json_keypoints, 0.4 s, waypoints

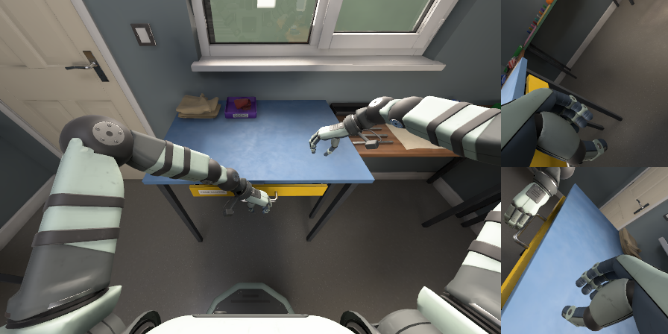R 561 -247 919, 1 5 -100, 34 94 5, 28, tips 13 19 105, 18 60 105, 3 59 106, -11 60 102. L 421 -30 752, 0 0 -100, 0 100 0, 29, tips 13 -19 104, 18 -60 105, 3 -60 105, -11 -60 102. Base. Head 0 49. Camera 132 -1 1327, 66 0 -75, 0 -100 0
{"right": {"points": [559.6, -252.4, 1038.9, 552.3, -269.1, 917.9, 568.9, -224.0, 920.2], "thumb": [12.8, 19.0, 104.8], "index": [17.9, 59.9, 105.2], "middle": [3.5, 59.4, 105.6], "ring": [-10.6, 60.1, 102.0]}, "left": {"points": [420.1, -30.1, 871.8, 420.8, -6.1, 751.8, 420.5, -54.8, 751.9], "thumb": [13.0, -18.5, 104.4], "index": [17.6, -59.9, 104.9], "middle": [3.4, -59.6, 105.3], "ring": [-10.7, -60.1, 101.9]}, "base": [0.0, 0.0, 0.000], "head": [0.001, 0.849]}

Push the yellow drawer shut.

{"right": {"points": [559.8, -252.5, 1038.8, 552.5, -269.2, 917.8, 569.1, -224.1, 920.2], "thumb": [12.6, 18.6, 104.8], "index": [17.9, 59.7, 105.4], "middle": [3.5, 59.6, 105.6], "ring": [-10.7, 60.1, 102.0]}, "left": {"points": [426.0, -30.6, 872.3, 426.6, -6.7, 752.2, 426.6, -55.6, 752.4], "thumb": [13.0, -18.7, 104.4], "index": [17.5, -60.7, 105.0], "middle": [3.2, -59.1, 104.9], "ring": [-11.2, -59.2, 101.8]}, "base": [0.0, 0.1, 0.000]}
